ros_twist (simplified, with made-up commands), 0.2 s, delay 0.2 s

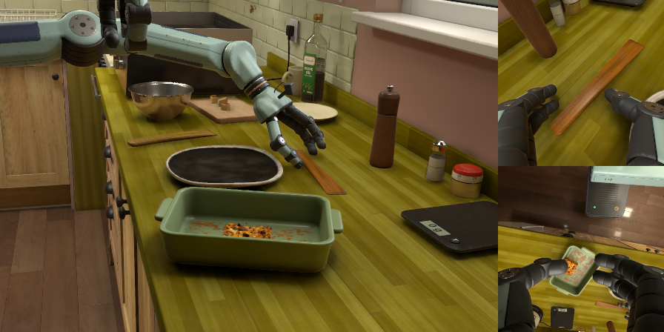R 450 -284 334, 0 0 -100, 0 100 0, 40, tips 0 -32 158, 15 30 160, -15 30 160. L 942 52 26, 48 -50 -72, -79 -61 -9, 83, tips 0 54 176, 15 -52 178, -15 -52 178. Camera 266 -1147 471, 38 86 -33, 92 -39 4

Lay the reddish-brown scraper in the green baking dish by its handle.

right_twist: {linear: {x: 0.000, y: 0.000, z: 0.000}, angular: {x: 0.00, y: 0.00, z: 0.00}}
right_gripper: {position: 0.040}
right_thumb: {thumb_x: 0.000, thumb_y: 0.000, thumb_z: 0.000}
right_index: {index_x: 0.000, index_y: 0.000, index_z: 0.000}
right_middle: {middle_x: 0.000, middle_y: 0.000, middle_z: 0.000}
left_twist: {linear: {x: 0.000, y: 0.001, z: -0.008}, angular: {x: -0.01, y: -0.01, z: 0.00}}
left_gripper: {position: 0.084}
left_thumb: {thumb_x: 0.000, thumb_y: 0.000, thumb_z: 0.000}
left_index: {index_x: 0.000, index_y: 0.000, index_z: 0.000}
left_middle: {middle_x: 0.000, middle_y: 0.000, middle_z: 0.000}
